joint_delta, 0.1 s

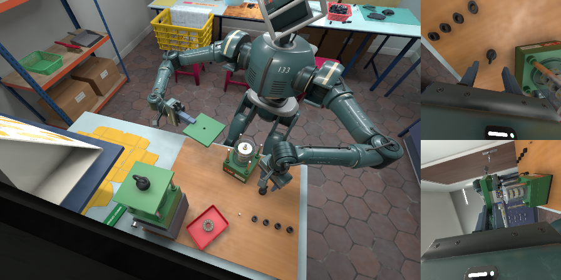R joints 70 57 -75 92 -10 58 -2, 478 -121 248, -4 100 -1, 0 -1 -100, 9. L joints 89 51 -86 104 90 -94 -147, 455 232 125, -1 1 -100, -34 -94 0, 52. Torso joints 345. Base. Camera 823 243 816, -46 -37 -81, -61 79 -1

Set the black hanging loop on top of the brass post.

R498499501501501498498491 L490502472503483535500500 B500500500
